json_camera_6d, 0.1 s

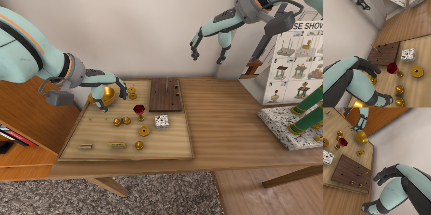R 125 -136 325, 13 50 86, -86 -37 35, 50, tips 12 8 104, 20 70 105, 5 70 105. L -133 -16 336, 2 66 75, -59 61 -53, 49, tips 13 -8 105, 20 -70 105, 5 -70 105. Base. Head 0 21. Camera 368, 0 -67 -74
{"right": {"position": [0.125, -0.136, 0.325], "rotation": [-0.495, 0.784, -0.375, -0.858, -0.375, 0.350], "gripper": 0.050, "thumb": [0.012, 0.008, 0.104], "index": [0.020, 0.070, 0.105], "middle": [0.005, 0.070, 0.105]}, "left": {"position": [-0.133, -0.016, 0.336], "rotation": [0.808, 0.432, -0.401, -0.590, 0.610, -0.529], "gripper": 0.049, "thumb": [0.013, -0.008, 0.105], "index": [0.020, -0.070, 0.105], "middle": [0.005, -0.070, 0.105]}, "base": [0.000, 0.000, 0.000], "head": [-0.001, 0.374]}

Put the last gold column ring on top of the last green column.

{"right": {"position": [0.125, -0.136, 0.325], "rotation": [-0.495, 0.784, -0.374, -0.858, -0.375, 0.350], "gripper": 0.064, "thumb": [0.012, -0.001, 0.104], "index": [0.020, 0.079, 0.105], "middle": [0.005, 0.080, 0.105]}, "left": {"position": [-0.115, -0.016, 0.328], "rotation": [0.799, 0.440, -0.409, -0.601, 0.604, -0.524], "gripper": 0.056, "thumb": [0.013, -0.005, 0.105], "index": [0.020, -0.074, 0.105], "middle": [0.005, -0.074, 0.105]}, "base": [0.000, 0.000, 0.000], "head": [-0.001, 0.375]}
